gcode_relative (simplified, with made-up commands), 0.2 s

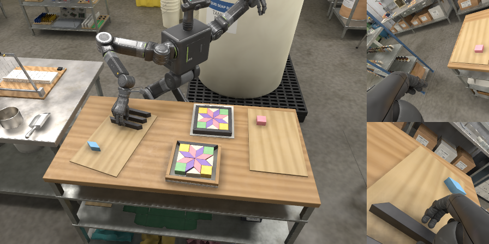R 143 -591 41, 0 0 -100, 44 -90 0, 30, tips 15 24 124, 24 69 125, 6 69 125, -10 40 66, -22 39 60. L 264 289 452, 0 0 -100, -100 0 0, 96, tips 15 12 123, 21 -106 124, 4 -106 125, -13 -107 122, -28 -104 102. Base. Camera 1205 -1106 1100, -54 49 -69, 67 74 -1

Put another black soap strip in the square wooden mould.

T1 G91 G1 X0.0 Y0.0 Z0.0 A0.0 B0.0 C0.0 S28.8
T1 M100 (thumb) 0.0 1.5 0.0
T1 M100 (middle) 0.0 -1.0 0.0
